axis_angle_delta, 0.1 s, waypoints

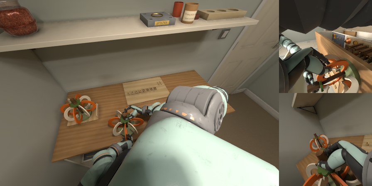R 275 -277 171, 36 87 -34, 93 -38 1, 19, tips 14 23 104, 16 53 106, 3 56 105. L 205 -192 116, 52 -52 -68, 72 69 2, 1, tips 11 -30 105, 17 -44 104, 1 -43 105. Base. Head -57 49. Camera 33 -66 746, 36 -55 -76, -84 -55 0

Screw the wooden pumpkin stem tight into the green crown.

right position: -0.1 -0.1 -0.2; rotation: 0.11 0.40 -0.91 1.7; gripper: 0.5; thumb: 0.5 3.0 -1.3; index: 0.0 -2.3 -1.0; middle: 0.1 -1.1 -0.5
left position: 0.1 -0.1 0.0; rotation: -0.78 0.18 0.60 1.0; gripper: 0.0; thumb: 0.3 -1.7 -0.6; index: 0.0 0.4 -0.1; middle: 0.3 1.0 -0.5
base: 0.0 0.0 0.0
head: 0.6 -0.1
